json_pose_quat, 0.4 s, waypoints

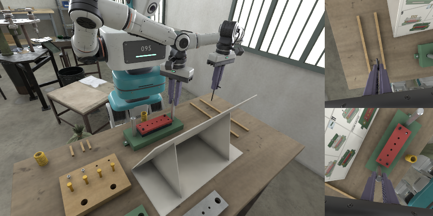R 330 56 139, 1 0 -100, -87 -50 -1, 17. L 330 287 168, 0 0 -100, 9 -100 0, 4. Base. Camera 854 -282 539, -72 39 -58, 45 89 4
{"right": {"position": [0.330, 0.056, 0.139], "rotation": [0.002, -0.866, 0.500, -0.003], "gripper": 0.017}, "left": {"position": [0.330, 0.287, 0.168], "rotation": [0.002, -0.999, -0.047, -0.002], "gripper": 0.004}, "base": [0.000, 0.000, 0.000]}

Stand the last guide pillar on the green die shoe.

{"right": {"position": [0.329, 0.056, 0.117], "gripper": 0.000}, "left": {"gripper": 0.000}}
